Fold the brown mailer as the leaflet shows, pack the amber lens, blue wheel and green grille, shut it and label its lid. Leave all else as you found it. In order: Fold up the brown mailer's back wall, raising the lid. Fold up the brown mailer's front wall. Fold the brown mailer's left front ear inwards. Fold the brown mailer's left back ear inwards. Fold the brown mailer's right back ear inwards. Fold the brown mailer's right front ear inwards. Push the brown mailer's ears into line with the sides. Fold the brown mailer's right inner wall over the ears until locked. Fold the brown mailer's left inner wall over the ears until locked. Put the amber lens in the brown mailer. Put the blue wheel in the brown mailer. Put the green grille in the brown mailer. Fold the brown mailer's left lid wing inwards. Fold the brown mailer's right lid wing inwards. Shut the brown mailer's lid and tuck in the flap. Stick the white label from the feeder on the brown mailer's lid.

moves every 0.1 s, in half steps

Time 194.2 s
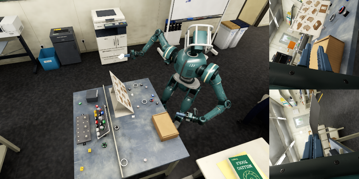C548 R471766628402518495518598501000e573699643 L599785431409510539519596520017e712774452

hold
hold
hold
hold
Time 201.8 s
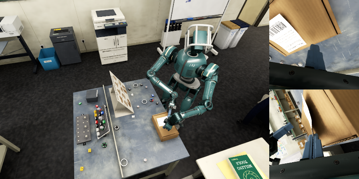C548 R583794426471547416516588544000e542742515 L567786397473595514454500411000e648743424

R500496500500496500500 L493504520
R500492500500492500500 L486510540
R498492501500490500500 L482514557
R498498501500488500500 L480516560
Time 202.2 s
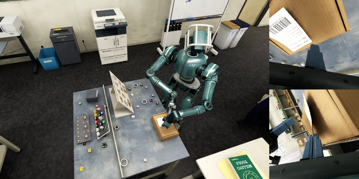C548 R583793426475547415514588545000e541740516 L564788404473595514454500411000e648746424

R500504500e494490501 L481522555
R500508500e501496497 L485530541
L492534523
R500504500 L497534511
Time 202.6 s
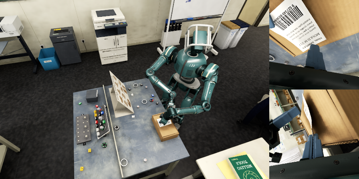C548 R582794426478547414512588545000e540739516 L561793412473595514454500411000e648750427

L499532503
L500528500
L502518499
hold
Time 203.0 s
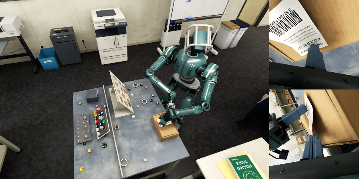C548 R582794426478547414512588545000e540739516 L561798413473595514454500411000e648752428

hold
R500500500500500500513 L500508500
L500510500
hold
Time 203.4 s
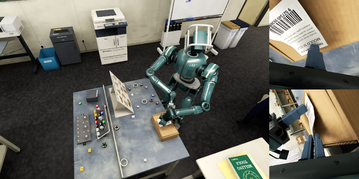C548 R582794426478547414512588545009e540739516 L561798413472595514454500411000e648752428

R501498502
R505492513
R510484529502500499537
R509480543
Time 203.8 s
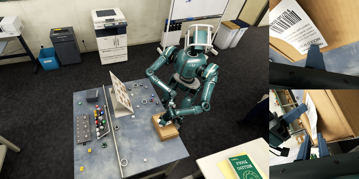C548 R584793429478547415512588545022e539739517 L561798413472595514454500411000e648752428

R512480553500500500500 L500508500
R517480569 L500494500e501490495
R521482580 L504480500
R519484572e487498514 L521476504
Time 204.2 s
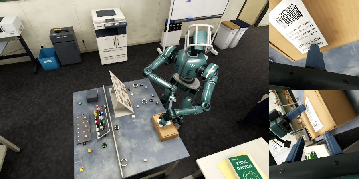C548 R587788443478547415512588545050e535738522 L561797413473595514454500411000e648751427

R514490552 L537490511
R505494525 L530516508
R502500508 L511532503
L500526500
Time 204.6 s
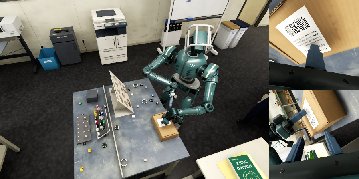C548 R589787450478547415512588545050e533738523 L566799415473595514454500411000e654753426

L500506500
L500492500
R499500498 L505478501
L520476507
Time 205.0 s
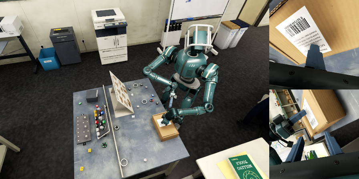C548 R589787450478547415512588545050e534738523 L567797415473595514454500411000e654753425

L537490511
L530516508
L511530503
L500526500
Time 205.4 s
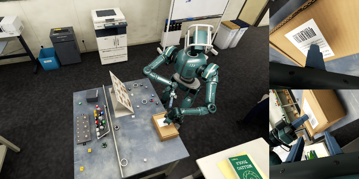C548 R589787450478547415512588545050e533738523 L572799416473595514454500411000e660754425

L500508500
L500490500
L503476501
L519476505
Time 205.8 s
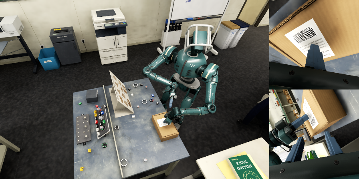C548 R589787450478547415512588545050e533738523 L572797416473595514454500411000e660754424

L537492511
L531516510
L512530505
L500524500
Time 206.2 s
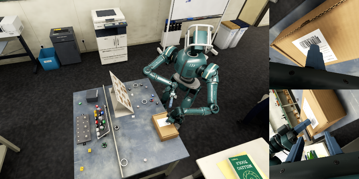C548 R589787450478547415512588545050e533738523 L577798418472595514454500411000e666755424

L498508501
L500488500
L503474501
L521476504
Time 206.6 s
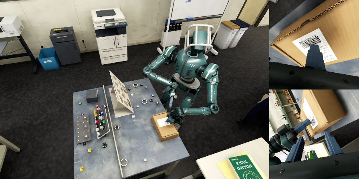C548 R589787450478547415512588545050e533738523 L577797418473595514454500411000e666755424

L537492511
L530516508
L511530503
L501526502
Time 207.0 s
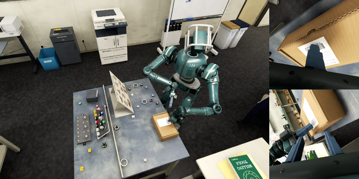C548 R589787450478547415512588545050e533738523 L583799419473595514454500411000e671756424

L498506501
L500480500
L500454500500500500540
L502424496500500500540
